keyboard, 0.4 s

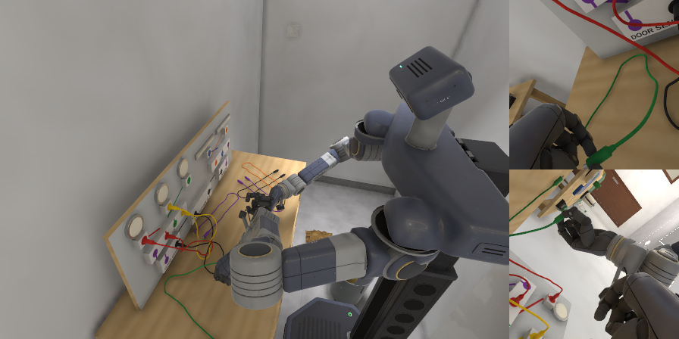R -18 657 692, -98 -19 -10, 10 0 -99, 12, tips 18 28 107, 18 66 108, 6 43 74, -10 40 66, -21 39 60. L -56 792 486, 5 99 -10, 90 0 43, 2, tips 18 -34 106, 19 -57 107, 6 -45 63, -10 -42 56, -22 -42 51. Base. Camera 878, 1 59 80, 100 -2 0

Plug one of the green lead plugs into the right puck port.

R> a2 f4 w10 q1 x1 L> d2 r24 w49 i1 e25 x2
